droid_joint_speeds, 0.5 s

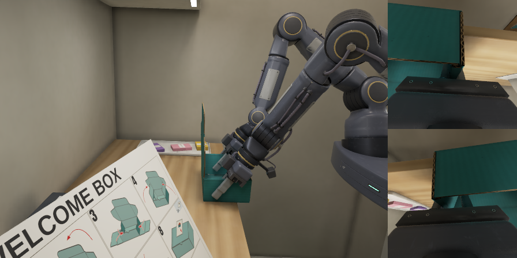R joints 2 49 -10 113 17 -24 -25, 546 -240 834, 61 -4 -79, 9 100 2, 34. L joints -23 68 4 91 75 -32 -67, 574 -43 828, 59 -4 -81, 7 100 0, 9. Torso joints 550. Base. Camera 708 711 1222, -8 -96 -26, -100 7 4

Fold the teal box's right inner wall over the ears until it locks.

[-0.02, -0.01, -0.07, -0.07, 0.05, 0.13, -0.06, 0.93, 0.00, 0.00, 0.00, 0.00, 0.00, 0.00, 0.00, 0.96, 0.000, 0.000, 0.000, 0.000]
